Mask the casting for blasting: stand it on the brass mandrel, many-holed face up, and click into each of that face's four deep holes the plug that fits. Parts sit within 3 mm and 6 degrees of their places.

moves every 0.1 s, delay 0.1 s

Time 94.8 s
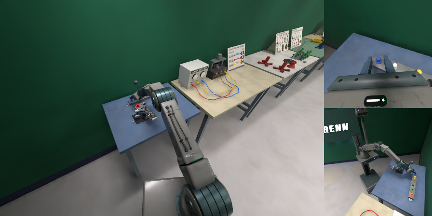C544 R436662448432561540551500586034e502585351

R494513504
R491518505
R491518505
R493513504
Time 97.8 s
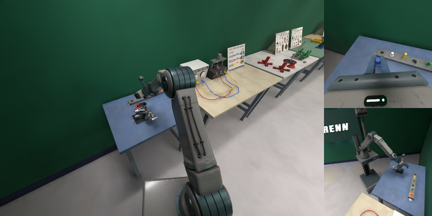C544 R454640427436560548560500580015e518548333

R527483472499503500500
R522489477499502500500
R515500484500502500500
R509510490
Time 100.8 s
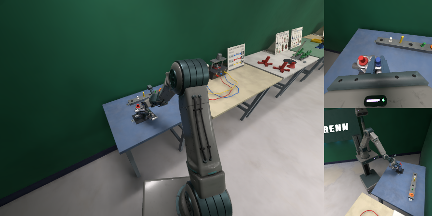C544 R465646414439560551565500576015e520545329

hold
hold
R500498500500500500510
R500498499499500500508
R501499499
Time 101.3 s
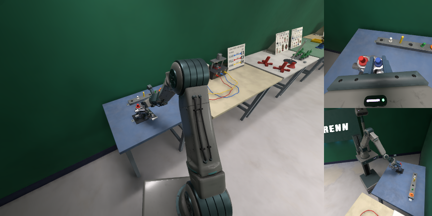C544 R465646414439560551564500577023e520544329

hold
R501496500500500500500
R501488499
R502481499
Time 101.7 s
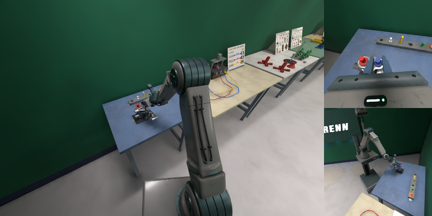C544 R466643413439560551565501576023e521543328

R503477500
R506482508500502500512
R509494519500503500500
R510508532500504500500
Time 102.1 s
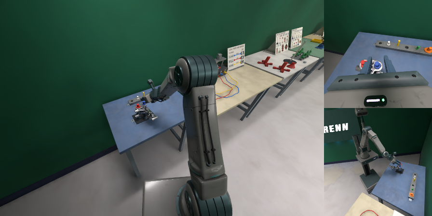C544 R468638419440560553567501575035e523541326

R513517542500505500500
R515519548501506500500
R516520549501506500500
R515521549501506500500e497533528
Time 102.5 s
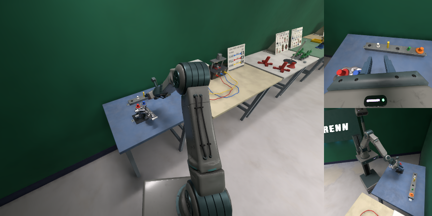C544 R473645436444560557572500570035e523552338

R515521549501507501500e496536527
R515520549501507501500
R515520549501506500500
R515520548501506500500
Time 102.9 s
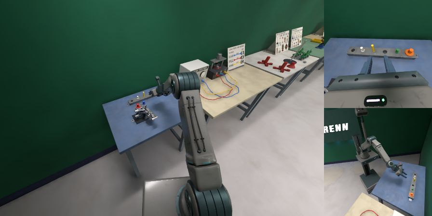C544 R480654459450559563578500562035e522568349

R513519545501506500500
R512517540500506500500
R509513533500505500500
R507509524501503500500
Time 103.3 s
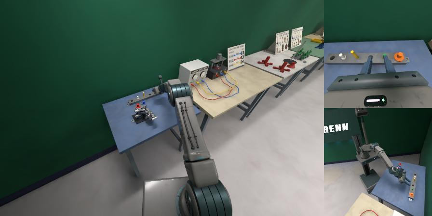C544 R485661473454560566582500557035e519586356

R504506516501502500500
R503503509
hold
hold
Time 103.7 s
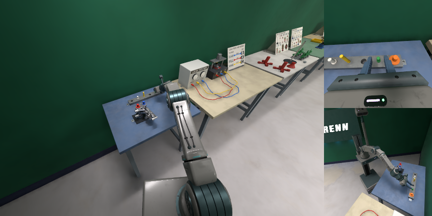C544 R486662478456559567583500555035e519592358

hold
hold
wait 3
R497506503
R495513506
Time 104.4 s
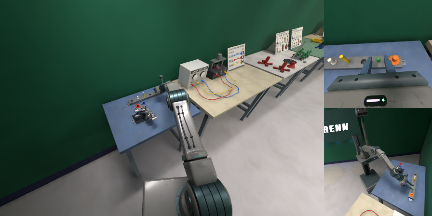C544 R486663478456559567583500555035e518593358

R493519508
R494517509
R495513507
R497509504
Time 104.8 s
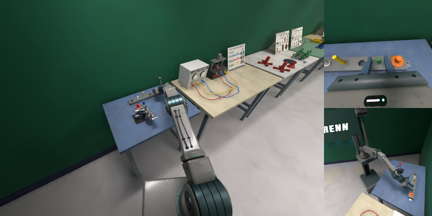C544 R483670482456559567583500555035e517605360

hold
hold
R500499501
R500500501500500500466
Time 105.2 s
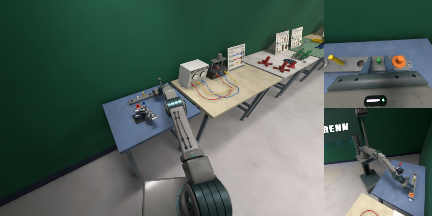C544 R483671482456559567583500555035e517606360

hold
hold
hold
hold
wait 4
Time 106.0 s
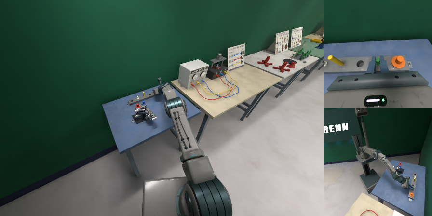C544 R483671482456559567583500555012e517607360

hold
R500491500
R500481499
R499465494500498501500
R497456487500496500500
R495455476500493500500
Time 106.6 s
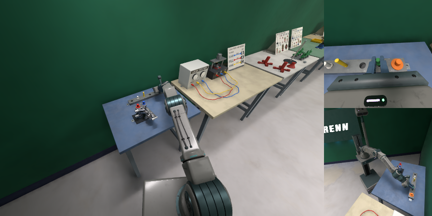C544 R483661480454559567582500557011e517595358

R491462464500490500500e503441483
R489468456500487500500e506444480
R488470453500486500500e508450479
R489473452500485500500e509456478
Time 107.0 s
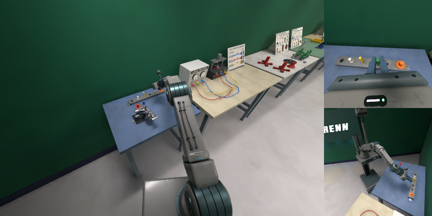C544 R478644463443558558571499570011e520571350

R488475451500485500500
R487479449499485500500
R488483447499484500500
R488488446500483500500
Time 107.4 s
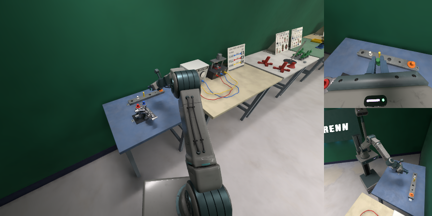C544 R473636444434558547557499582011e523556340

R488492445500483500500
R487496444499483500500
R488499446499484500500
R489501451500485500500
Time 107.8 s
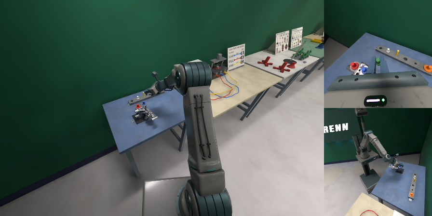C544 R468632418423558528534499594011e526546332

R491504459500487500500
R494511470500491500500
R496518482499494500500
R498517492
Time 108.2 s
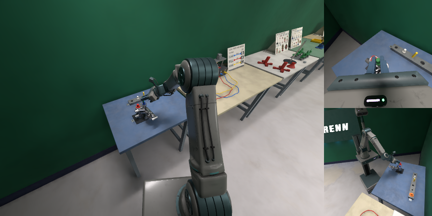C544 R465635406420558518522499598011e526544331

R499512498500499500500
R500506500
hold
hold
